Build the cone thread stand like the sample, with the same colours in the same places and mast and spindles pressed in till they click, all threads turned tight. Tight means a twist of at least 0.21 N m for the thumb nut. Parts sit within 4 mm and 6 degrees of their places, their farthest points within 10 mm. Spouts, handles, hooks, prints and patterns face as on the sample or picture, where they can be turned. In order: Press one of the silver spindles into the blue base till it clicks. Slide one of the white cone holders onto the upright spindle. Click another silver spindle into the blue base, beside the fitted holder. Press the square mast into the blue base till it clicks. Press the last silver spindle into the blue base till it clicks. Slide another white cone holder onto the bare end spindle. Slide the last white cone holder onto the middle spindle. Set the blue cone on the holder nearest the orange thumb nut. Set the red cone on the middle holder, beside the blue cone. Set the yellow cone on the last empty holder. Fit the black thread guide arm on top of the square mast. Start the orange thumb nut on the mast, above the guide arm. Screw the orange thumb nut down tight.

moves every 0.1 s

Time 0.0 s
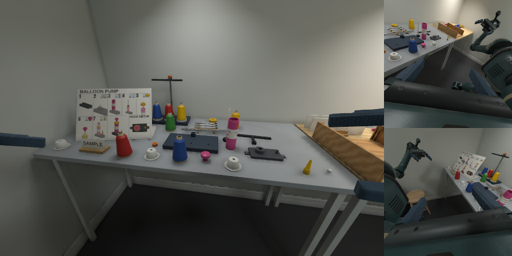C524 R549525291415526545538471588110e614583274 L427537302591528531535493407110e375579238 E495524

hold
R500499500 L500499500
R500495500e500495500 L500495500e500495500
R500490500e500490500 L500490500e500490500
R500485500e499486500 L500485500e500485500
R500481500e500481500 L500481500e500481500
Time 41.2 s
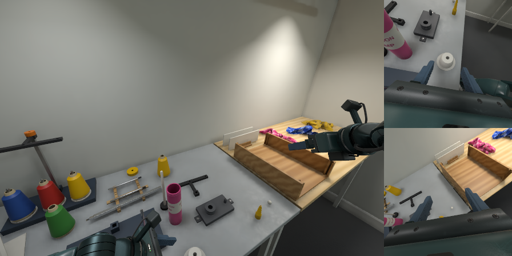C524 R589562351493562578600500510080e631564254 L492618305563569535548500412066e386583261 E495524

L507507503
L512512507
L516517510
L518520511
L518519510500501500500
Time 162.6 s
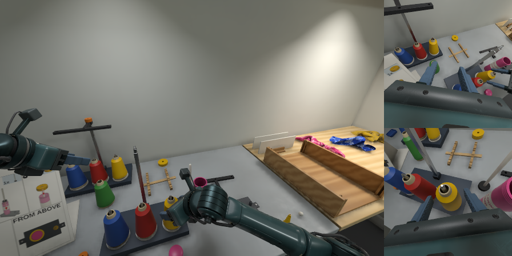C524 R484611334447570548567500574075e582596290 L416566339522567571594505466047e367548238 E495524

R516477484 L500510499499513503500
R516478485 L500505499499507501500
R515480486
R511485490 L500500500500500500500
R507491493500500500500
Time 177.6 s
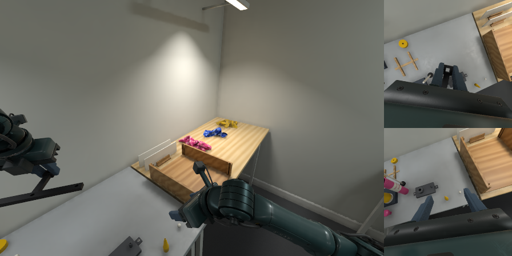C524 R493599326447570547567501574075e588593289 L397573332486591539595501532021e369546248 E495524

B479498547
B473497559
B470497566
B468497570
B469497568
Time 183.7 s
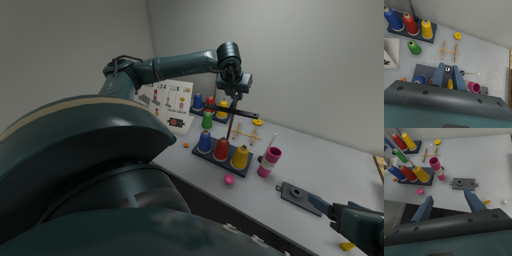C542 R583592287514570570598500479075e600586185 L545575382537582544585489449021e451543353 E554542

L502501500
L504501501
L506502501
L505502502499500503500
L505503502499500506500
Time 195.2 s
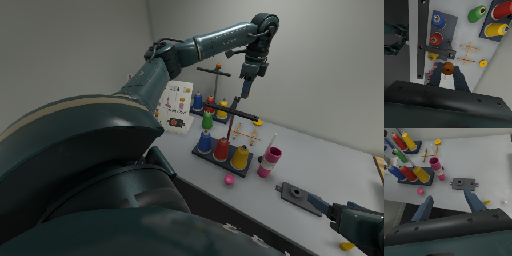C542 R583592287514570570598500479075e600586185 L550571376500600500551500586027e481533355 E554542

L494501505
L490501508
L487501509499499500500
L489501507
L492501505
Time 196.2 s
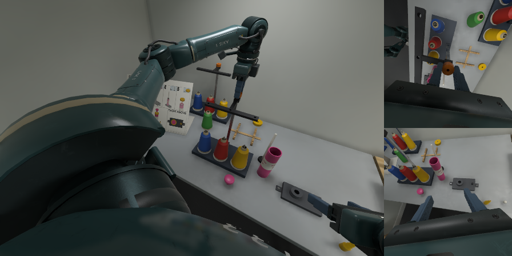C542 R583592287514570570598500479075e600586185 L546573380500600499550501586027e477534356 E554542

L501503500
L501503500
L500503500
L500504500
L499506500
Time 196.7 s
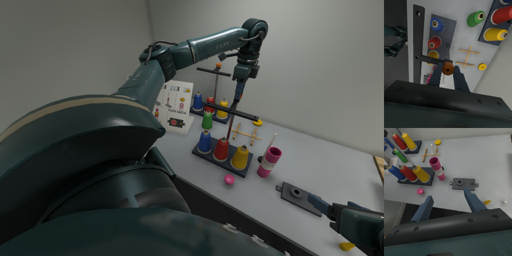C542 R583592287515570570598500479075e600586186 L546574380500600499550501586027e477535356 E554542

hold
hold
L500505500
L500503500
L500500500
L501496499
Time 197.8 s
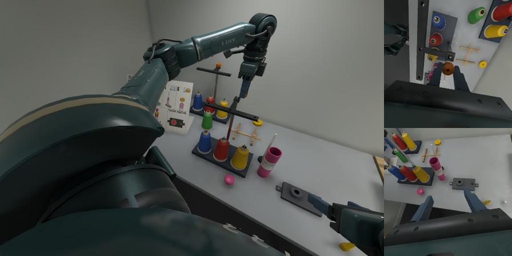C542 R583592287515570570598500479075e600586185 L550571377500600500550500586027e480533355 E554542

L504499497
hold
hold
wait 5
L497500502
L494501504
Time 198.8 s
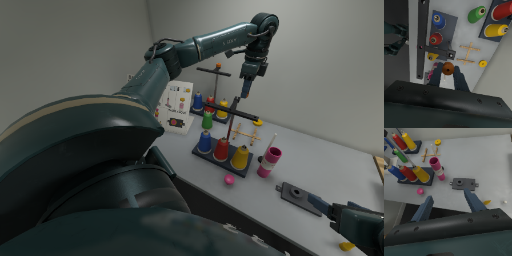C542 R583592287514570570598500479075e600586185 L550571377500600500550500586027e480533355 E554542

L489501507
L487501509499500500500
L488501508
L492501505
L497503502
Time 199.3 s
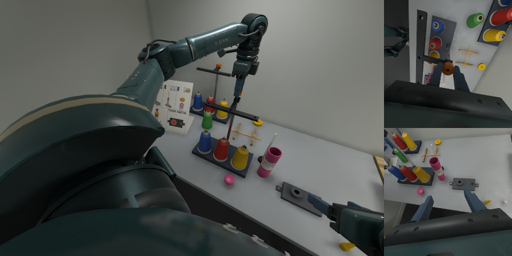C542 R583592287514570570598500479075e600586185 L544571380500600499550501586027e476534356 E554542

L501505500
L503505499
L503504499
L502503499
L502503499
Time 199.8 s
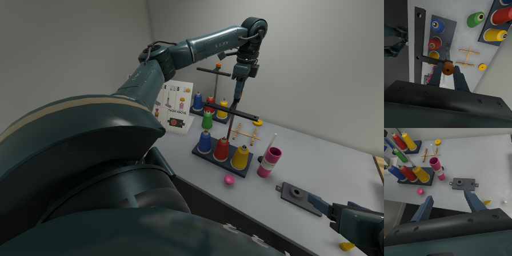C542 R583592287514570570598500479075e600586185 L545574380500600499550501586027e476535356 E554542

L501503500
L500503500
L499504500
L499506501
hold
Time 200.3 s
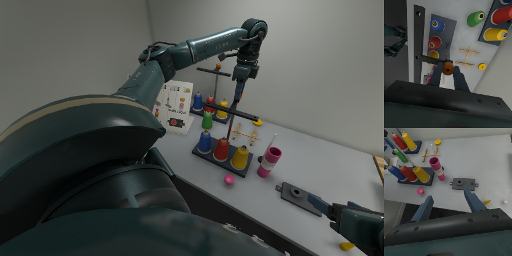C542 R583592287515570570598500479075e600586186 L546574380500600500551500586027e476535356 E554542

hold
hold
L499506501499523501500
L499506500500545501500
L499506501500553501500
L499506501500554501500
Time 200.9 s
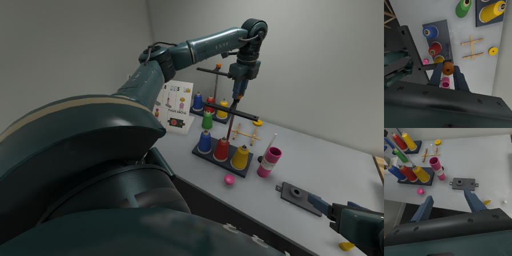C542 R583592287515570570598500479075e600586186 L546574380500600499587500549027e477535356 E554542

L500506501500554500500
L500506501500555500500
L500504501499555500500
L500500500500554500500e500496500
L500500500500554500500
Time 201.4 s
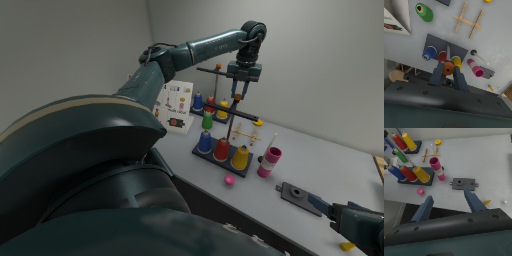C542 R583592287515570570598500479075e600586186 L545576380500600499588500453027e476535356 E554542

L500500500500554500500
L500500500500554500500
L500500500500553500500
L501500500500553500500
L501500500500554500500
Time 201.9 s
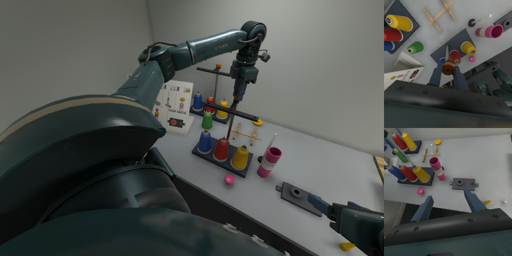C542 R583592287514570570598500479075e600586185 L545576380500600499507499400027e476535356 E554542

L500500500500553500500
L500500500500554500500
L500500500500554500500
L500500500500554500500
L500500500500554500500
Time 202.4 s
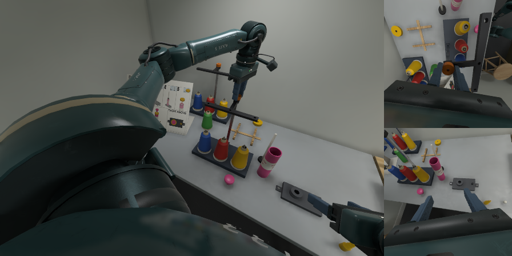C542 R583592287514570570598500479075e600586185 L545576380500600499426499432027e476535356 E554542

L500500500500554500500e500497500
L500500500500554500500
L500500500500554500500
L500500500500553500500
L500500500500554500500
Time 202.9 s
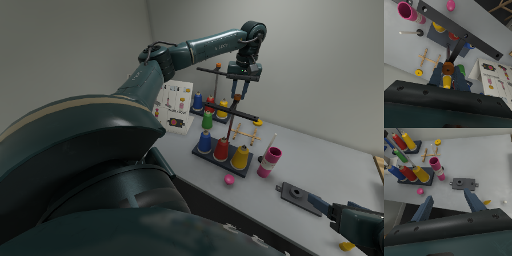C542 R583592287514570570598500479075e600586185 L545576380500600499403500526027e476535356 E554542

L500500500500555500500
L500500500500550500500
L500500500500532500500
L500500500500512500500
hold
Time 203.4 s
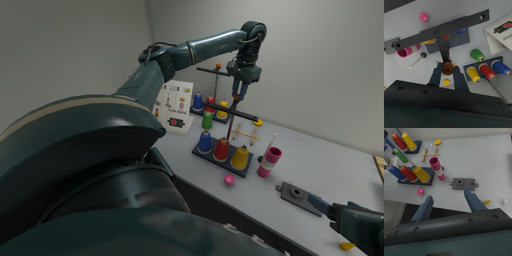C542 R583592287514570570598500479075e600586185 L545576380500600499450501587027e476535356 E554542

hold
L500500500500477500512
L500500500500454500500
L500500500500445500500e500497500
L500500500500444500500
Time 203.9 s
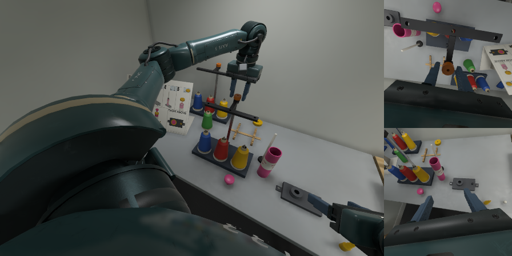C542 R583592287514570570598500479075e600586185 L545576380499600499413500549039e476535356 E554542

L500500500500444500500
L500501500500445500500
L500500500500444500500
L500500500500444500500
L500500500500445500500
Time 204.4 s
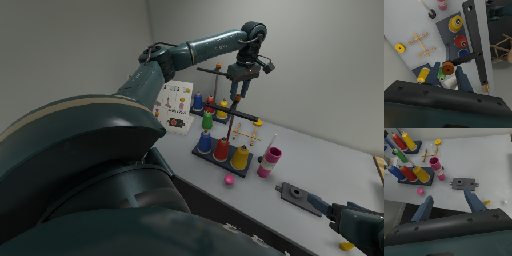C542 R583592287514570570598500479075e600586185 L545576380499600499414499449039e476535356 E554542

L500500500500445500500
L500500500500445500500
L500500500500444500500e500497500
L500500500501445500500
L500500500501444500500
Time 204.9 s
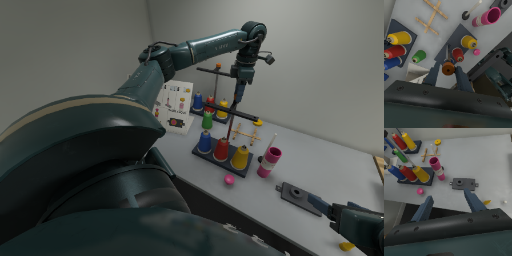C542 R583592287515570570598500479075e600586185 L545576380499600499499499400039e476535356 E554542

L500500499500445500500
L500500500500445500500
L500500500500445500500
L500500500500445500500
L500500500500444500500
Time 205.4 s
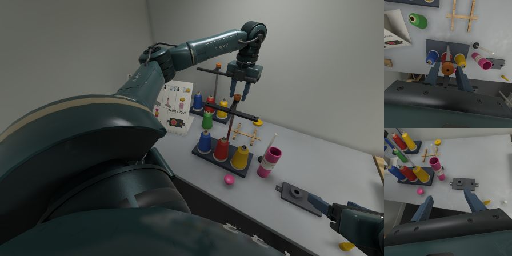C542 R583592287514570570598500479075e600586185 L545576380499600499586500448039e476536356 E554542

L500500500500444500500e500498500
L500500500500444500500
L500500500500444500500
L500500500500445500500
L500500500500445500500
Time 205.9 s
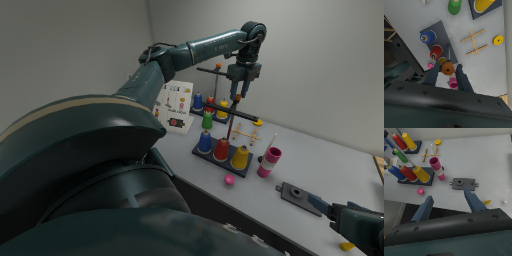C542 R583592287514570570598500479075e600586185 L545576380500600499592501538039e476536356 E554542

L500500500500444500500
L500500500500444500500
L500500500500444500500
L500500500500448500500e500497500
L500500500500468500500
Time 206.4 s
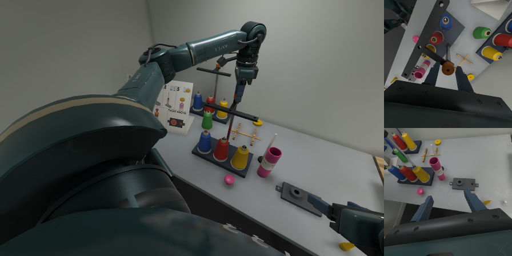C542 R583592287514570570598500479075e600586185 L545576380500600499505501600039e476536356 E554542

L500499500500488500500
L500500500
hold
L500500500500505500461
L500500500500524500500
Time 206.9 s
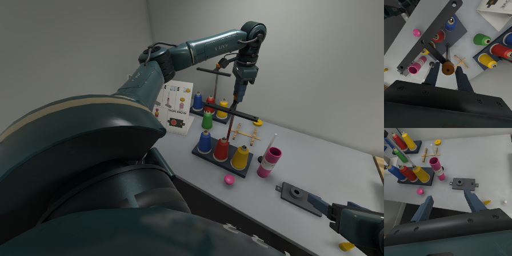C542 R583592287514570570598500479075e600586185 L545576380500600499497501600036e476535356 E554542

L500500500500544500500
L500501500500554500500
L500501500500556500500
L500501500500556500500
L500501500500556500500
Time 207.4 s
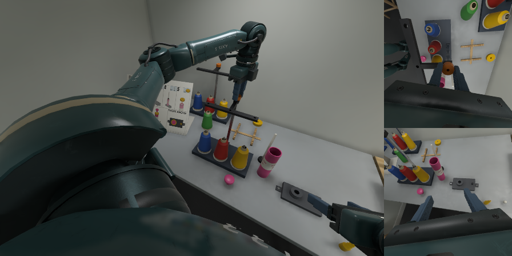C542 R583592287514570570598500479075e600586185 L545576380500600499579501561026e476536356 E554542

L500501500500555500500
L500501500500556500500
L500501500500556500500
L500501500500555500500
L500501500500556500500e500497500
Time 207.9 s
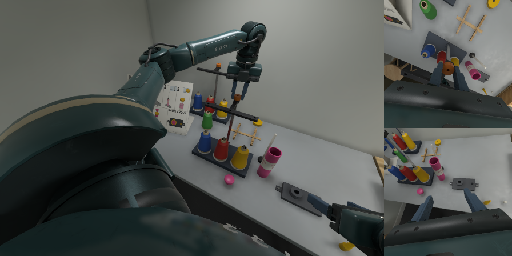C542 R583592287514570570598500479075e600586185 L545576380500600499593500463026e476536356 E554542

L500501500500555500500
L500501500500556500500
L501501500500555500500
L501501500500555500500
L500501500500555500500
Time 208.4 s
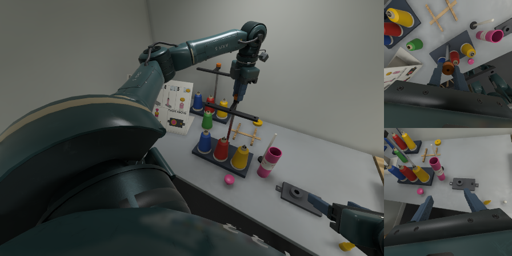C542 R583592287515570570598500479075e600586185 L545576380499600499516499401026e476535356 E554542

L500501500500556500500
L501501500500556500500
L501501500500557500500
L500501500500556500500
L500501500500556500500e499497500
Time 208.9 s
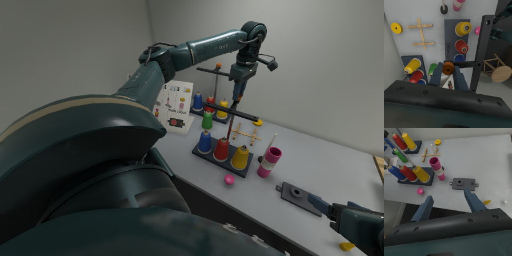C542 R583592287515570570598500479075e600586185 L545576380500600499430499429026e476536356 E554542

L500501500500556500500
L500501500500557500500
L500501500500556500500
L500501500500556500500
L500501500500556500500
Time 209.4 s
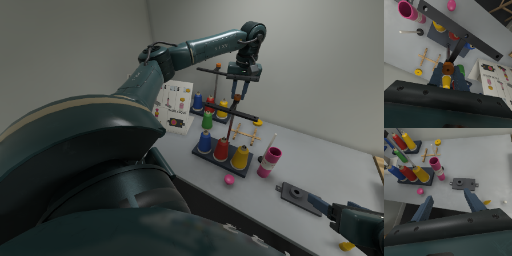C542 R583592287514570570598500479075e600586185 L545576380500600499406500534026e476535356 E554542

L500501500500556500500
L500501500500552500500
L500501500500533500500
hold
hold
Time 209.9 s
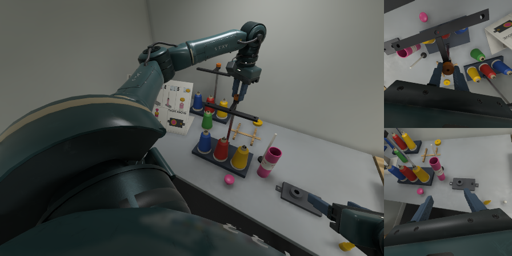C542 R583592287514570570598500479075e600586185 L545576380500600499451501587026e476535356 E554542

hold
L500501500500477500513
L500501500500454500500
L500501500500445500500e501497500
L500499500500444500500
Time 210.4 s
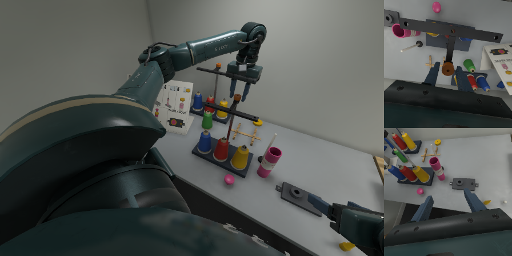C542 R583592287515570570598500479075e600586185 L545576380499600499413500550039e476535356 E554542

L500498500500444500500
L500499500500444500500
L500501500500444500500
L500500500500445499500
L500500500500445499500
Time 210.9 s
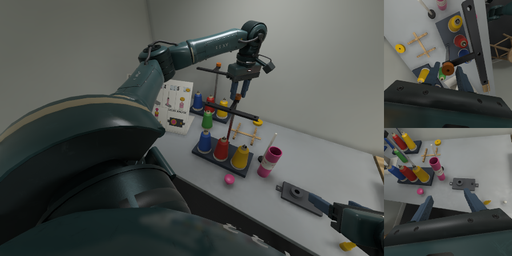C542 R583591287514570570598500479075e600586186 L545575380500600499413499451039e476535356 E554542

L500500500500444500500
L500500500500445500500
L501500500500444500500
L500500500500445500500e500497500
L500500500500445500500
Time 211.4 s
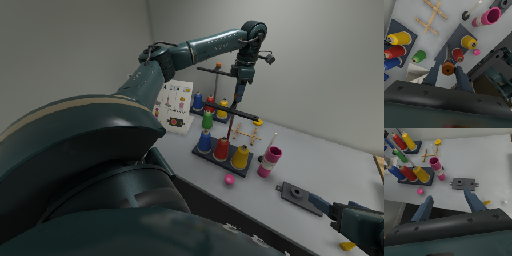C542 R583591287514570570598500479075e600586186 L545576380500600499499499400039e476535356 E554542

L500500500500444500500
L500500500500444500500
L500500500500444500500
L500500500500445500500
L500500500500445500500
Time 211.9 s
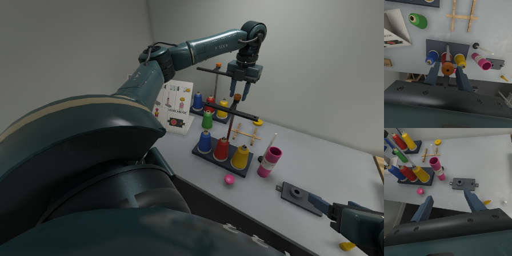C542 R583592287514570570598500479075e600586186 L545576380500600499586500449039e476535356 E554542

L500500500500445500500
L500500500500444500500
L500500500500444500500e500497500
L500500500500444500500
L500500500500444500500
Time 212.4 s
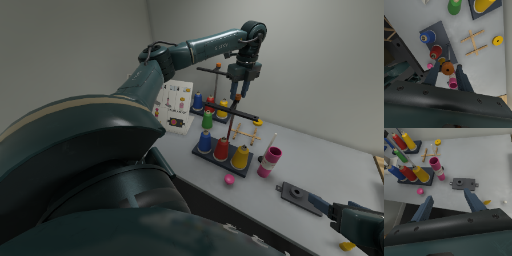C542 R583592287514570570598500479075e600586186 L545576380500600499588501548039e476535356 E554542

L500500500500445500500
L500500500500444500500
L500500500500445500500
L500500500500449500500
L500500500500467500500
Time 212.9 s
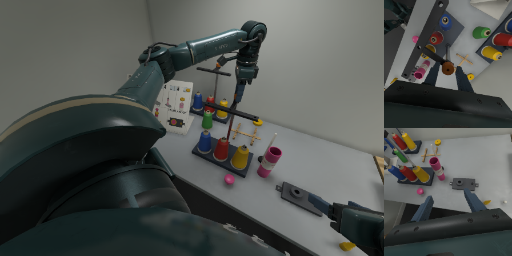C542 R583591287515570570598500479075e600586186 L545576380500600499506501600039e476535356 E554542

L500500500500488500500
hold
hold
L500500500500523500461
L500500500500546500500
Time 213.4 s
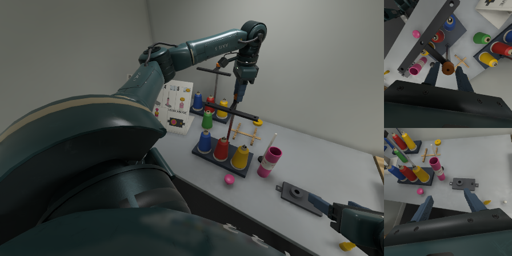C542 R583591287514570570598500479075e600586186 L545576380500600499508501600036e476536356 E554542

L500500500500555500500
L500500500500556500500e500496500
L500500500500556500500
L500500500500555500500
L500500500500555500500
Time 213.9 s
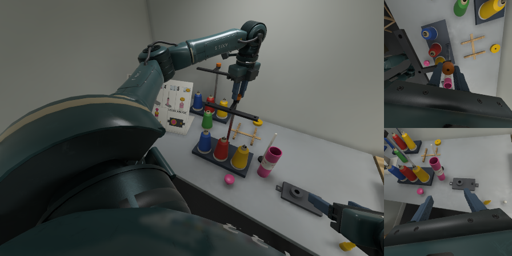C542 R583591287514570570598500479075e600586186 L545576380500600499590501544027e476535356 E554542

L500500500500555500500
L500500500500556500500
L500500500500556500500
L500500500500556500500
L500500500500555500500
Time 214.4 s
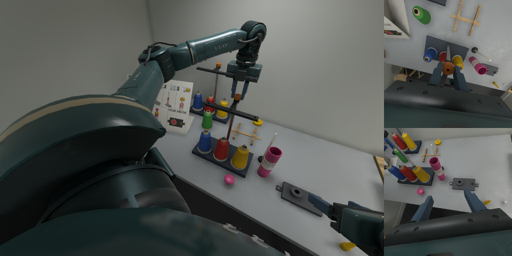C542 R583591287515570570598500479075e600586186 L545576380500600499583499445027e476535356 E554542

L501500500500555500500
L501500500500556500500e501497500
L501500500500557500500
L501500500500555500500
L501500500500556500500
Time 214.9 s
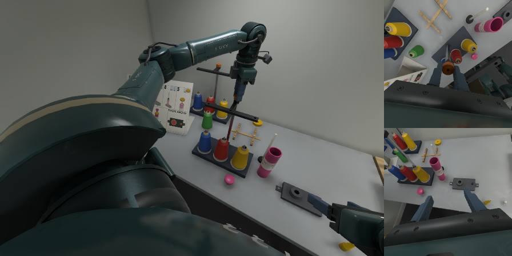C542 R583592287514570570598500479075e600586185 L545576380499600499496499400027e476535356 E554542

L501500500500556500500
L501500500500556500500
L501500500500556500500
L501500499500556500500
L501500499500555500500
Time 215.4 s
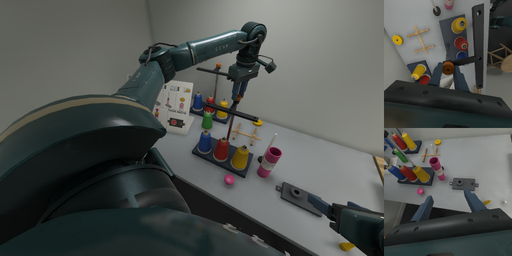C542 R583592287515570570598500479075e600586185 L545576380499600499416499445027e476536356 E554542

L500500499500555500500
L500500499500556500500
L500500499500556500500e499497500
L500500499500556500500
L500500499499555500500
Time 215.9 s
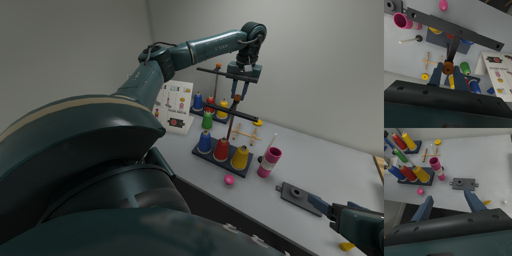C542 R583592287514570570598500479075e600586185 L545576380500600499410500543027e476535356 E554542

L500500499499553500500
L500500499500533500500
hold
hold
hold
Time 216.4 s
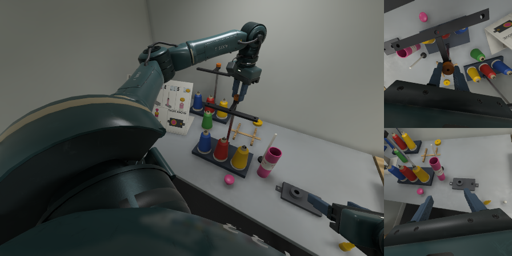C542 R583592287514570570598500479075e600586185 L545576380500600499451500587027e476535356 E554542

L500500500500477500512
L500500500500454500500
L500500500500445500500
L500500500500445500500
L500500500500445500500e500497500
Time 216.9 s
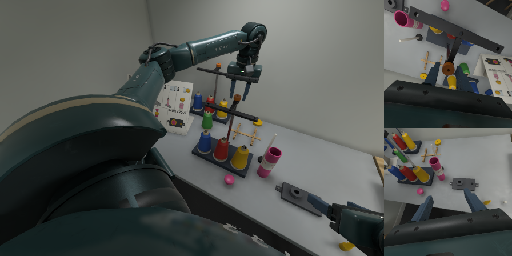C542 R583592287514570570598500479075e600586185 L545576380499600499405500530039e476536356 E554542

L500500500500445500500
L500500500500445499500
L499501500500444500500
L500500501500444500500
L500500500500444500500
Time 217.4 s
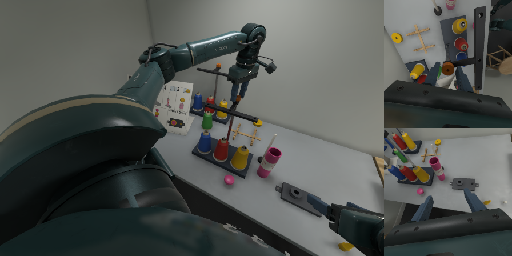C542 R583593287514570570598500479075e600586185 L545577380499600499425499433039e476536356 E554542

L500500500500444500500
L500500500500444500500
L500500500500444500500
Re501500500 L500500500500444500500e499497500
L500500500500445500500
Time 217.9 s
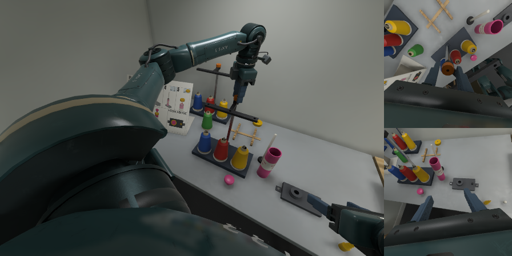C542 R583592287515570570598500479075e600586185 L545577380500600498520499402039e476536356 E554542

L500499500501444500500
L500500500500444500500
L500500500500445500500
L500500500500445500500
L500500500500445500500
